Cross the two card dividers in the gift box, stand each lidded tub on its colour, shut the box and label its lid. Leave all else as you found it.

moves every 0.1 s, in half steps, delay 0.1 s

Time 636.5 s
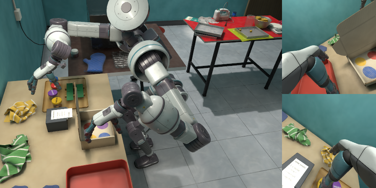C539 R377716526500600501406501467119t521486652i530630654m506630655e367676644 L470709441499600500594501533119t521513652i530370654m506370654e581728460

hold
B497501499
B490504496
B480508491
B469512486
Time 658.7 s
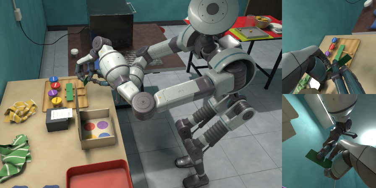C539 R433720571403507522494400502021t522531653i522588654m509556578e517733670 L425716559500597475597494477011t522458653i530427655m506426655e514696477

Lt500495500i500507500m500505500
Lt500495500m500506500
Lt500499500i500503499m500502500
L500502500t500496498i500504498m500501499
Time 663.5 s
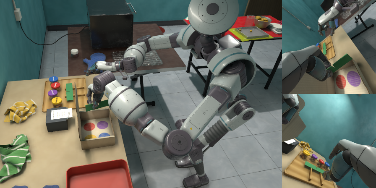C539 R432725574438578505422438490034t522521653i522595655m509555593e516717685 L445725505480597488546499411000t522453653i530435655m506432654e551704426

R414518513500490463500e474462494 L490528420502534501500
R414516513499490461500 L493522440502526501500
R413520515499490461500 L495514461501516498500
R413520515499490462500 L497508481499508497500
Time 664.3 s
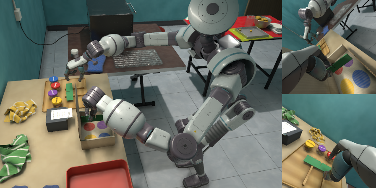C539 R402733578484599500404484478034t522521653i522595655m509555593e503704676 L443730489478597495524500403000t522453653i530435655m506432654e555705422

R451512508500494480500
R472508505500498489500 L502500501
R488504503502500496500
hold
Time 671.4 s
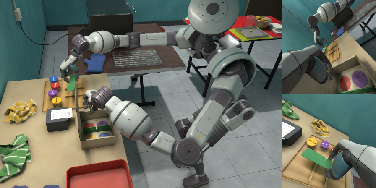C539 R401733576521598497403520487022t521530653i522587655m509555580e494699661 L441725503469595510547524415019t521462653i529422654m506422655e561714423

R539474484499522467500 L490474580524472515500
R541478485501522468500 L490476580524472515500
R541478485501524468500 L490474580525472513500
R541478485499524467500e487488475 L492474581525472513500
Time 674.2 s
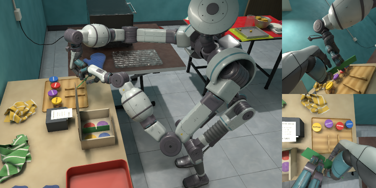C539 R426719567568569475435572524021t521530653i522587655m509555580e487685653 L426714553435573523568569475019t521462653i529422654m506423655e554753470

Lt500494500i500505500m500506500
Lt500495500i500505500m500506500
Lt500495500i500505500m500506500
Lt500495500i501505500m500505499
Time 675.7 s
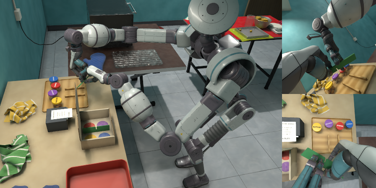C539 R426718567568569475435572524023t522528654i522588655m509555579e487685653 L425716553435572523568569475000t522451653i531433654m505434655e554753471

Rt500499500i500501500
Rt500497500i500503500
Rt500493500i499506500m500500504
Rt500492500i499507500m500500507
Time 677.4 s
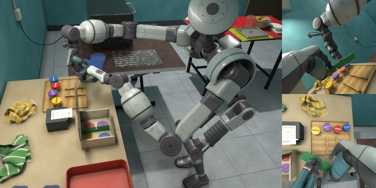C539 R420713569567570475434571524036t521520653i521596655m509554593e485675653 L425716552435573522569568476000t522451653i531433654m505434655e555754471

R479478519500486520500t500492500i500508500 L528516418499480471500
R486484518501484522500t500492500i500508500 L533516407498478469500e506486459
R487488514503484523500 L533516401497476466500e505482457
R483496504503482523500 L534518399497476466500e504480460
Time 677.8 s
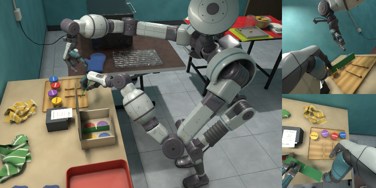C539 R415708573559578481424562517046t521513653i521604655m509554593e486671656 L431719536446583515582555486000t522451653i531433654m505434655e557752465

R478504491503478523500 L534518399498476464500e503478462
R472520473505474524500 L534520399498476464500e501478461
R468528458507470525500 L532518398498474464500e500476463
R466536453507468525500 L532520398497474466500
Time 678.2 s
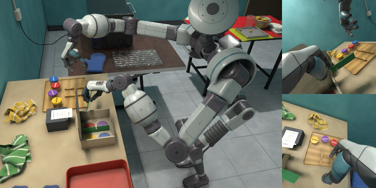C539 R410709572548587492413548506049t521511653i521605655m509554593e486670656 L439723516465594507594535500000t522451653i531433654m505434655e559749456

R466536451507468525500 L532520398497476466500
R466538451507468525500 L531520400497478466500
R466536451507468525500 L528518408498478469500
R466538451507468525500 L522514429498482475500
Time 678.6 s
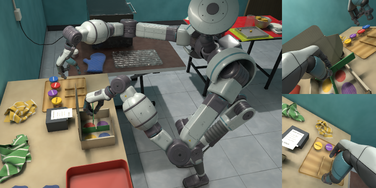C539 R402716563533594506407533487049t521511653i521605655m509554593e484672650 L447728495487599502598512516000t522451653i531433654m505434655e560745450

R466540451507468525500 L516510452497488481500
R466540451507468525500e494514474 L508504477
R468538454505468524500e493510475
R468538454505468524500
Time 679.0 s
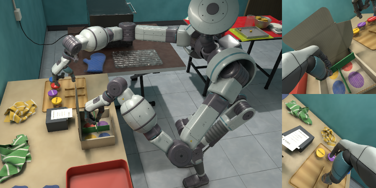C539 R396723555516597516407521469049t521511653i521605655m509554593e483675643 L451730484500600501597500525000t522451653i531433654m505434655e560742446

R468538454507468525500
R469540454507470525500 L500500500
R470536457505472524500
R476528470503478519500
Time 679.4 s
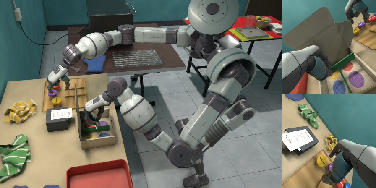C539 R387732544494597522415507447049t521511653i521605655m509554593e482679638 L451730484500600500597500525000t522451653i531433654m505434655e560742446

R484518480502486512500
R493510491500492504500
hold
R500502500499500502500
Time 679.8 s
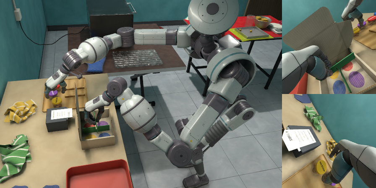C539 R383736540482596523421500438049t521511653i521606655m509554593e482681635 L451730484500600500597500525000t522451653i531433654m505434655e560742446

R502500501
hold
hold
L500506500500502500500
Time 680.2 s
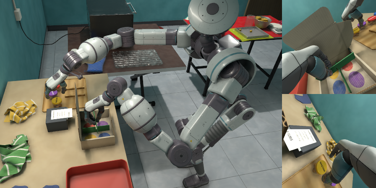C539 R383736540481596523422500438049t521511653i521605655m509554593e482682636 L451730484500600500597500525000t522451653i531433654m505434655e560742446

L503514499499506502500
L503526497497508503500
L503534497497506503500
L503540499t501479492m501509495
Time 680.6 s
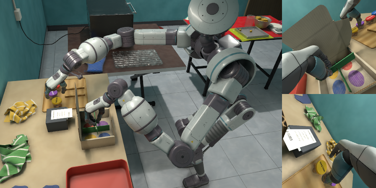C539 R383736540481596523422500438049t521511653i521605655m509554593e482682636 L452733484499600499598501522000t522451653i531433654m505434655e562743445

L502538501500502500500
L500532500
L500528500e515506495
L500524500
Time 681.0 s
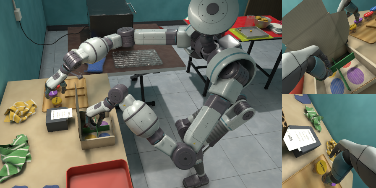C539 R383736540482596523422500438049t521511653i521605655m509554593e482682636 L452740483499600498598502520000t522451653i531433654m505434655e566746445

L500522500
L500522500
L500522500
L500520500
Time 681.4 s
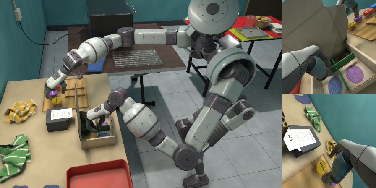C539 R383736540481596523422500438049t521511653i521605655m509554593e482681636 L452745483499600498598502520000t522451653i531433654m505434655e568747445

L502518501
L502514501
L500512500
L500508500
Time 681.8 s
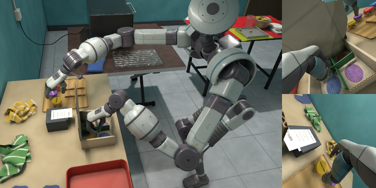C539 R383736540481596523422500438049t521511653i521605655m509554593e482681636 L452748484498600499598502520000t522451653i531433654m505434655e570749445

hold
hold
hold
L499504502498500499500
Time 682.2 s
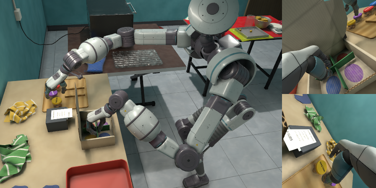C539 R383736540481596523422500438049t521511653i521605655m509554593e482681636 L452749484498600499598502520000t522451653i531433654m505434655e570749445

L497508501497500497500
L497510501495500496500
L497512501
L499512502
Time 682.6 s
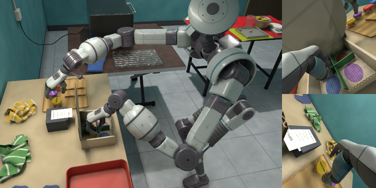C539 R383736540481596523422500438049t521511653i521605655m509554593e482681636 L452750484500600497598501520000t522451653i531433654m505434655e569749446

L500512500
L500510500
L500500500
hold
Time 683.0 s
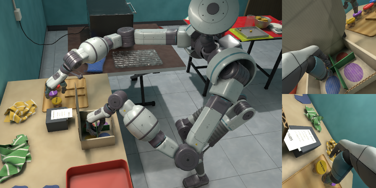C539 R383736540481596523422499438049t521511653i521605655m509554593e482681636 L452751484500600496598501520000t522451653i531433654m505434655e570749446

hold
hold
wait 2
R500510500 Lt501488496i499506498m501505498
R497520501 Lt500499500i500501500m500501500
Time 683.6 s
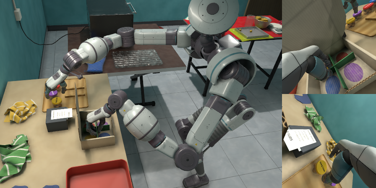C539 R383736540481596523422500438049t521511653i521605655m509554593e482681636 L452750484500600496598500520000t522451653i531433654m505434655e569749446

R497534501 Lt500501500i500499500m500499500
R497540501
R500542500 Lt500500499i500499499m500499499
R499536502t500503500 L500498500t500501500i500499500
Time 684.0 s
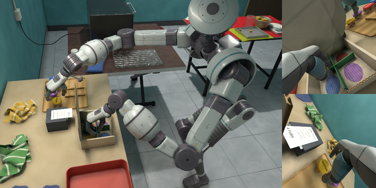C539 R383740540482596523422500438049t521511653i521605655m509554593e482684635 L452750484500600496598500520000t522453654i530431654m505433655e569749446

R500526500t500507500i500497500 L500488500t500504500i500495500m500495500
R500518500t500506500 L498476499t500509500i500490501m500490500
Rt500504500i500497500 L498462499
Rt500503500i500496500 L500450500t500505500i500495501
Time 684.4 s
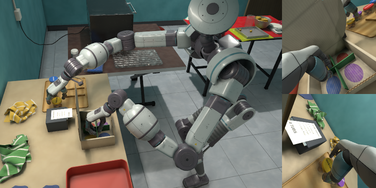C539 R383747540482596523422500438043t521516653i521603655m509554593e483688635 L452748484500600496598500520009t522457653i530426654m505428655e568748446

Rt500503500i500496500 L500438500i499500500
Rt500503500i500496500 L500430500m501500500
Rt500503500i500495500 L500436500
Rt500503500i500495500 L500450500
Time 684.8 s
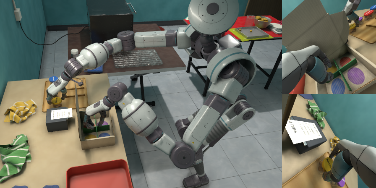C539 R383748540481596523422500438038t521519653i521599655m509554593e483688635 L452736484500600496598501520020t522462653i530422655m505422655e563744445

Rt500499500i500499500 L500474500499502497500
Rt500503499i501497499 L498488499
Rt500507499i501493499m500500497
Rt500510499i501491499m500499496 L500500500
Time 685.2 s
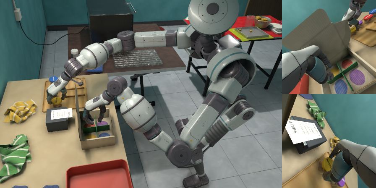C539 R383748540481596523422500438036t521519653i521597655m509554593e483688635 L452729484501600496598500519019t522462653i530422654m506422655e559740445

Rt501509499
Rt501510499i501490499m500500496
Rm500500496 L501498498t500501500i500499500m500498500
R500492500m500500496 L504494486499498502500
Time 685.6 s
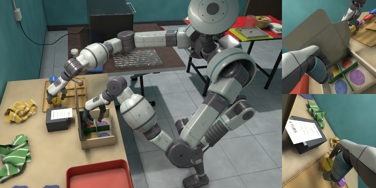C539 R383748540481596523422500438034t522521653i521596654m509553588e483688635 L452729484501600496598500519019t522462653i530422654m506422655e559740445

R500480500m500500496 L510486472501498503500
R500456500e496470505 L518474447500498504500
R504434500m500500496e495462507 L527462427500498506500
R514420502500498500500e497464516 L532454414501498509500
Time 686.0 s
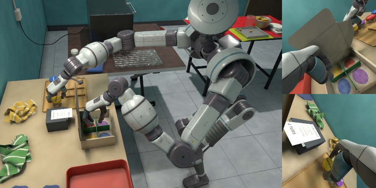C539 R383744540482596523422500438034t522521653i521596654m509554583e482685635 L453727478499600496598501520022t522463653i530421654m506420655e562740442

R534426501501496498500e502470527 L535452408501498509500
R559446505501492498500m500501498e508478547 L533452407500498506500
R581466508500490500500e512486559 L531452407500498506500
R599486512500488500500e519500569 L533452407499498508500
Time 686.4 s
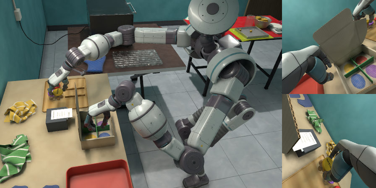C539 R389729540481596522424499435034t522521653i521596654m509554580e483679641 L460717460493600496597507521022t522463653i530421654m506420655e571736432

R606492510501486498500e521502568 L533452407501496509500
R609494509501486498500e521498563 L533452407501496509500
R610494507501486498500e521498559 L532456409500498506500
R607496504501486498500e520500550 L528460418500498506500
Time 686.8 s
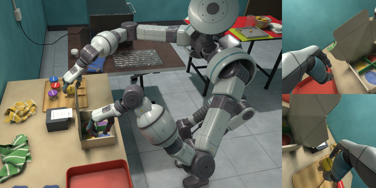C539 R410727543478595520430499429034t522521653i521596654m509555579e487679655 L466707441487599496596513523022t522463653i530421654m506420655e580732423

R600496495502486496500e515496537 L523464431
R582498472500486496500 L514478456498498504500
R563500444500484496500 L508490477
R542502416501484498500
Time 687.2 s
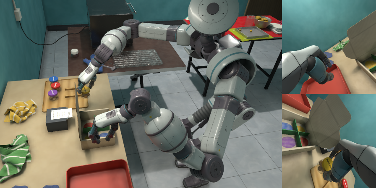C539 R430725541476595518437499422034t522521653i521596654m509555579e490678663 L471700427484599496596517524022t522463653i530421654m506420655e587728417

R530504400501486498500e472502423 L499500497
R524504393501486498500e471500414
R524500393500486500500e475500416
R526502394500486500500e478504413
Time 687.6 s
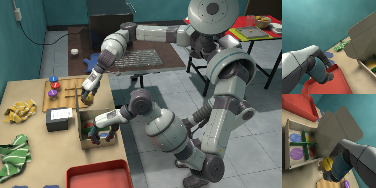C539 R437726522476596516446500416034t522521653i521596654m509555579e485679649 L471699426483599495595517525022t522463653i530421654m506420655e587728417

R526500394500486500500e482502414
R524502393500486500500e485502411
R524500393497486501500e489502413
R523500399497486501500e493504414
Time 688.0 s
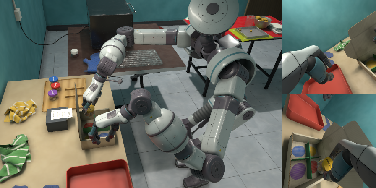C539 R442726501474596514455501411034t522521653i521596654m509555579e481679630 L471699426484599495595517525022t522463653i530421654m506420655e587728417

R522500407500486500500e496502422
R517502429500490500500e499502436
R511500453499494502500e500500459
R505500478497496501500
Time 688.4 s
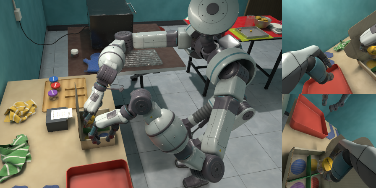C539 R446727481474596512463501407034t522521653i521596654m509555579e480680613 L471699426484599495595517525022t522463653i530421654m506420655e587728417

hold
hold
hold
hold
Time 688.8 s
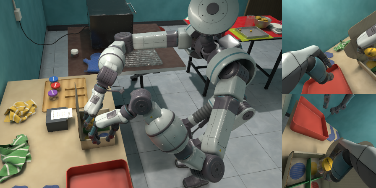C539 R447727479473596510464500407034t522521653i521596654m509555579e480680611 L471699426483598495595517525022t522463653i530421654m506420655e587728417

hold
hold
hold
R497506497500496500500
R496516494500494500500
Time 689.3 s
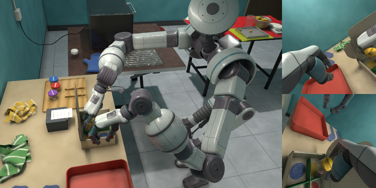C539 R447727479473596510464500407034t522521653i521596654m509555579e480680612 L471699426483598495595517525022t522463653i530421654m506420655e587728417

R495532491500490500500
R495544491500488500500
R496556494500490500500
R497560497e504526500
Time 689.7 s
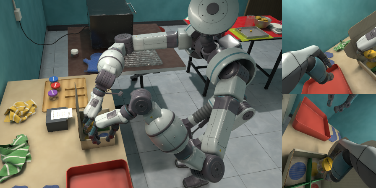C539 R446733477472596509470500404034t522521653i521596654m509555579e480683611 L471699426483598495595517525022t522463653i530421654m506420655e587728417

R501558498
R501548498
R500538500
R500526500
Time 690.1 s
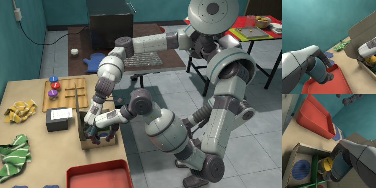C539 R446743477472596508472500404034t522521653i521596654m509555579e481689611 L471699426483598495595517525022t522463653i530421654m506420655e587728417

R500516500
R500508500
hold
hold
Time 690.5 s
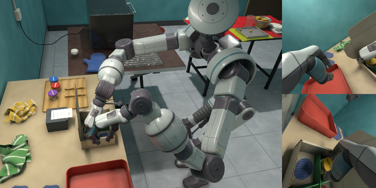C539 R446748477472596508472500404034t522521653i521595654m509555579e482691611 L471699426483598495595517524022t522463653i530421654m506420655e587728417

Rt500505500i501495500m500501500
R500502500t501500500i500499500m500500499
Rt500499500i500501500m500499500
Rm500499500
Rt500499500i500501500
Rt500499500i500502500
Rt500496500i500504500
Rt500497500i500505500
hold
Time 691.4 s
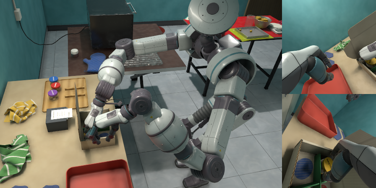C539 R446748477472596508472500404038t522518653i521598655m509554579e482691611 L471699426483598495595517524022t522463653i530421654m506420655e587728417

Ri500503500
hold
hold
R500496500i501501500
R500488500
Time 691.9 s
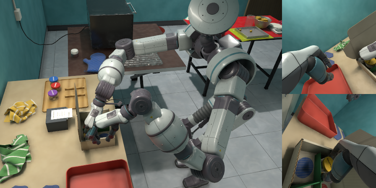C539 R446748477472596508472500404042t522516653i521602655m509554579e482691611 L471699426483598495595517525022t522463653i530421654m506420655e587728417

R500470500i501500500
R499446502i500499500m500500502e493468501
R497432512i500498500m500500507e491458511
R495432533500502500500i499498500m500500507
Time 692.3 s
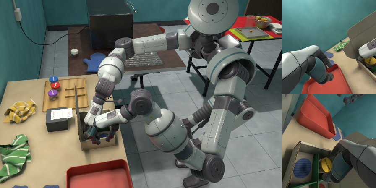C539 R446744477472596508472500404043t522515653i522602655m509554579e481688611 L471699426483598495595517525022t522463653i530421654m506420655e587728417

R488448560500506500500t500496500i500503500m500500508
R482466588500510500500t500495500i500505500m500500507
R477482605501512498500m500500506e505488591
R477490612501512498500e510488600
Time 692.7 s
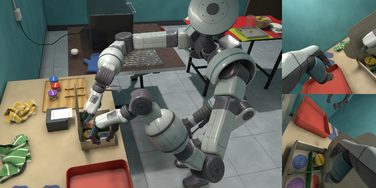C539 R443731488472596509469499405046t522513653i522603655m509554589e480683621 L471699426483598495595517524022t522463653i530421654m506420655e587728417

R477490612500512500500e513488597
R478492612502512501500e517492592
R478492612503512499500e522492596
R478490612501512498500e526490593
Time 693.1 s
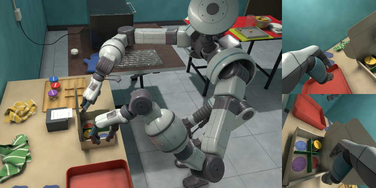C539 R439729511472595511461499408049t522511653i522605655m509554592e483681642 L471699426483598495595517524022t522463653i530421654m506420655e587728417

R473492610501514498500e528492588
R463494604500514500500e528492577
R448500593501512498500
R430506579503512499500
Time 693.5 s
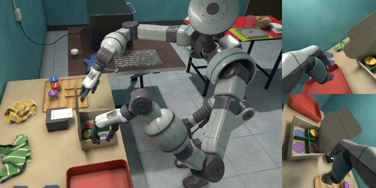C539 R433728533474596513453499412049t522511653i522605655m509554592e488679660 L471699426483598495595517524022t522463653i530421654m506420655e587728417

R415510568502512501500
R406514562500512500500
R404514562500512500500e502498505
R404514562500512500500e501496503
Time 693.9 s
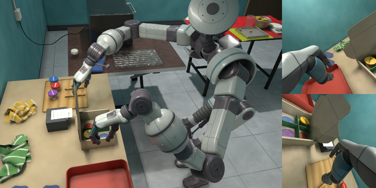C539 R419729547475596516446500416049t522511653i522605655m509554592e491680666 L471699426483598495595517525022t522463653i530421654m506420655e587728417

R404512562501512503500e499500497
R403514561499512502500e497504492
R403514561499512502500e493500486
R403514561502512501500
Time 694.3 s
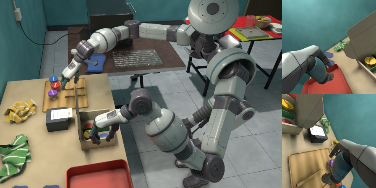C539 R397732561477596518439500421049t522511653i522605655m509554592e491680665 L471699426483598495595517525022t522463653i530421654m506420655e587728417

R405512560502512501500
R409512557501512503500
R423510548501510503500
R444508535499508502500
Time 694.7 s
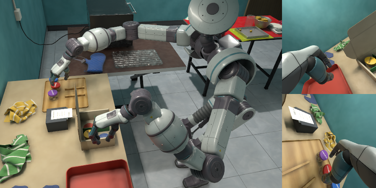C539 R378735573479596520432501427049t522511653i522605655m509554592e489680660 L471699426483598495595517525022t522463653i530421654m506420655e587728417

R468504519
R488502508501502503500
hold
hold
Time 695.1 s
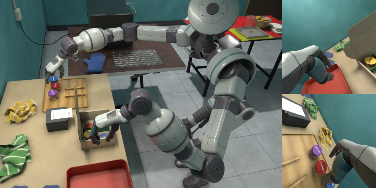C539 R369736579480596520429500429049t522511653i522605655m509554592e487681656 L471699426483598495595517525022t522463653i530421654m506420655e587728417

hold
hold
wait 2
R500508500
R500520500
